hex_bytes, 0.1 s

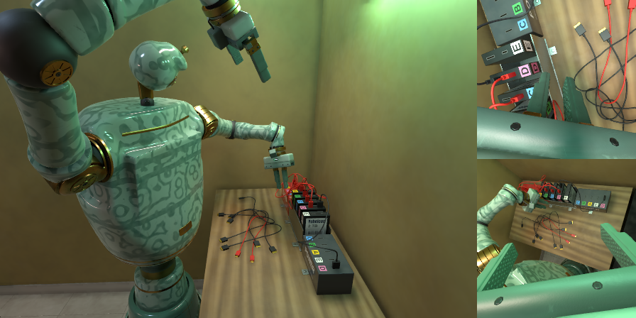R 26 9 627, 39 78 49, 46 29 -84, 110. L 164 463 960, 13 94 -32, -84 28 47, 19. Base. Camera 700, -1 34 94, 100 2 0

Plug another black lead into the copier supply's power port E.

80080080080080080000080E82783883686373CD47800800800
